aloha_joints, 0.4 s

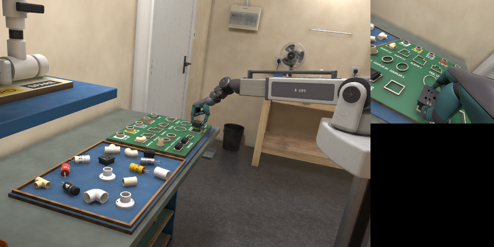R joints 46 80 124 34 -56 -37, 588 -399 887, 8 25 -96, 95 -30 0, 20, tips 15 17 122, 15 72 123, 7 33 70, -8 28 64, -17 31 56. Torso joints 678. Base. Camera 622 1097 1337, 1 -95 -30, -99 -5 11
[0.805, 1.401, 0.124, 0.602, -0.985, -0.638, 0.21, 0.015, 0.017, 0.122, 0.015, 0.072, 0.123, 0.007, 0.033, 0.070, -0.008, 0.028, 0.064, -0.017, 0.031, 0.056, 0.678, 0.000, 0.000, 0.000]

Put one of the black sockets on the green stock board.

[0.825, 1.374, 0.138, 0.629, -0.992, -0.715, 0.05, 0.016, 0.031, 0.119, 0.017, 0.058, 0.121, 0.007, 0.032, 0.070, -0.008, 0.028, 0.063, -0.016, 0.031, 0.058, 0.678, 0.000, 0.000, 0.000]
